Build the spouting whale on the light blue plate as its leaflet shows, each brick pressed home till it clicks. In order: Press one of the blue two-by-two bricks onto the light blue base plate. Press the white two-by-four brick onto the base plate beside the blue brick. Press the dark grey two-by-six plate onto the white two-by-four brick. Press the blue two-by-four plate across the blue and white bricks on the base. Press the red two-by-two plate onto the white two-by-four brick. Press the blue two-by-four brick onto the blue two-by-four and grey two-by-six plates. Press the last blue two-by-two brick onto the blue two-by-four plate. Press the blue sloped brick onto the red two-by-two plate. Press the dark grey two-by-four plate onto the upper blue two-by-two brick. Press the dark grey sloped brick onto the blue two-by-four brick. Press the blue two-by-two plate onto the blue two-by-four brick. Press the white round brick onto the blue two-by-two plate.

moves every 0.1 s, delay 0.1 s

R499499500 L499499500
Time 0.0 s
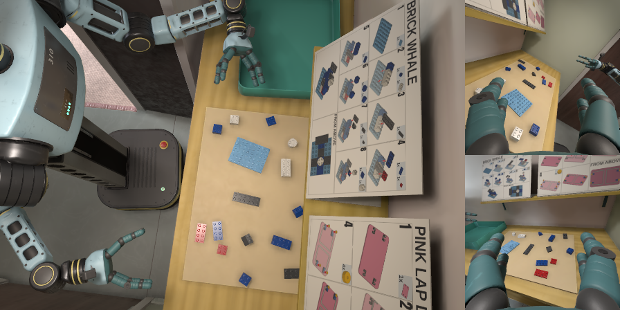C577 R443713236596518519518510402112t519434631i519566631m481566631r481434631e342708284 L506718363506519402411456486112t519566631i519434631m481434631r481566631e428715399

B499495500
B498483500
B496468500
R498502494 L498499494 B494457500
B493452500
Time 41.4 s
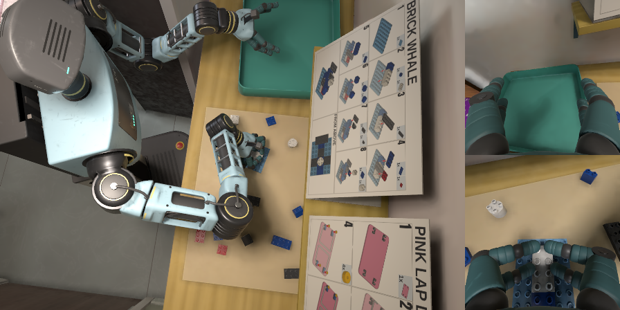C577 R524775317560576475462500408006t519489608i519511607m481518608r481482608e499700262 L530716403587547517504528404112t519566631i519434631m481434631r481566631e428744398

R499511500t500514487i500480481m500477480r500523480
R499512499t500511491i500484486m500477481r500522481
Rt500507495i500490493m500479484r500521484
R499513499t500504498i500494497m500482489r500517489
Rt500501500i500498499m500486493r500513493
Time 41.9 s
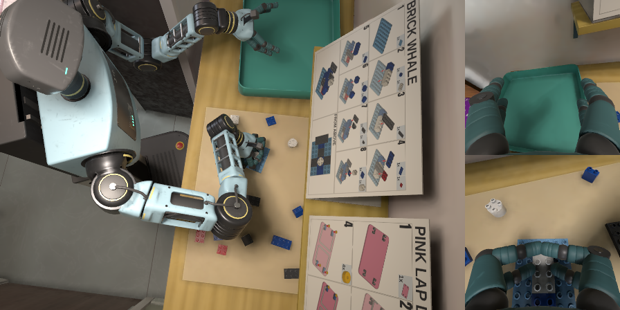C577 R524776317560576476462500407000t519495604i519504602m481519607r481483607e499700262 L530716403587547517504528404112t519566631i519434631m481434631r481566631e429744398

Rt500498501i500502501m500490496r500508496
Rt500495503i500507504m500495500r500503500
R498512499t500495503i500507504m500497501r500502501
Rt500497502i500505503m500496501r500503501
Rt500506495i500492494m500487494r500512494
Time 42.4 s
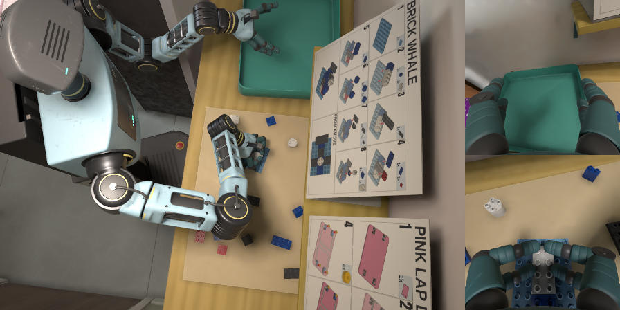C577 R524776317559577476462500407005t519489608i519510606m481519606r481482606e499700262 L530716403587547517504528404112t519566631i519434631m481434631r481566631e429744398

Rt500512490i500483485m500479487r500520487
Rt500513488i500481482m500477483r500522483
Rt500508494i500488490m500477484r500522484
Rt500505496i500493494m500481488r500518488
Rt500502499i500497498m500484492r500515492
Rt500499501i500501501m500489496r500510496
R498508500t500496503i500505504m500493500r500506500
R498504500t500494503i500508504m500497501r500502501
R498501500t500493503i500509504
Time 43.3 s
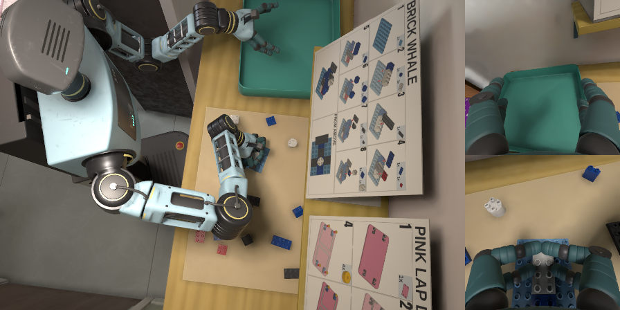C577 R524776317559577476462500407000t519491606i519507605m481519607r481483607e499700262 L530716403587547517504528404112t519566631i519434631m481434631r481566631e429744398

R498499499t500490503i500512504m500499502r500499502
R498497499499500498500t500489502i500512503m500501502r500497502
R499497499
R499494499m500502502
R499491497t500499500i500502500r500498501
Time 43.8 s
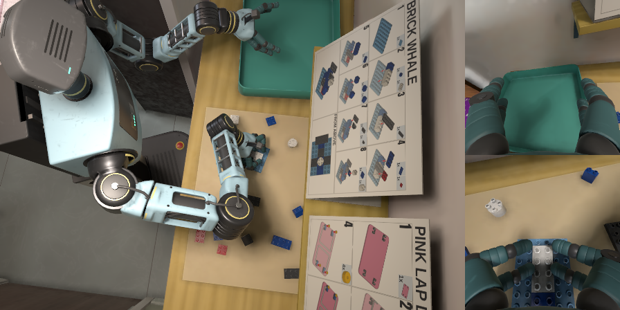C577 R524775316560576475462499407027t519478610i519521609m481519609r481481609e499699262 L531716403587547517504528404112t519566631i519434631m481434631r481566631e429744398

R497487489501499501500i500499500
R496485479501497503500t500501500i500499500m500500499
R494487464502496505500
R492492452502495507500
R490500444503494509500t500501500i500499500
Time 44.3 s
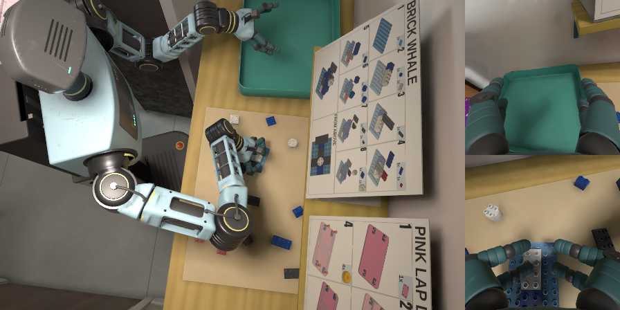C577 R523770308558579479466500406027t519478610i519522609m481520609r481479609e496694247 L531716403587547517504528404112t519566631i519434631m481434631r481566631e429744398

R490505443503493509500
R490510447503494509500t500501500i500499500m500500501
R491512455502495507500
R493514465501496506500
R495514474500497504500
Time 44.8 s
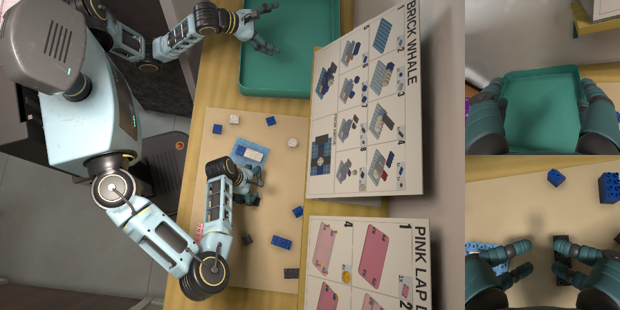C577 R519773287549586487474500403025t519479609i519521609m481520609r481479609e483689227 L531716403587547517504528404112t519566631i519434631m481434631r481566631e429744398

R496512482500498503500
R497511489500499502500
R498507495
R499504498
R499502500
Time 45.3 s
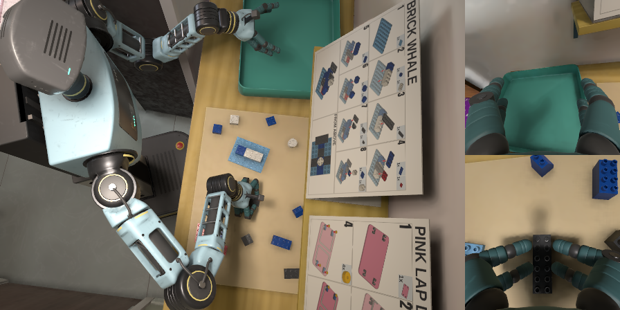C577 R518778278546588489477500403025t519479609i519521609m481520609r481479609e476689221 L531716403587547517504528404112t519566631i519434631m481434631r481566631e429744398

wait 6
R499499501
hold
hold
R499502502
R499505503500501500500
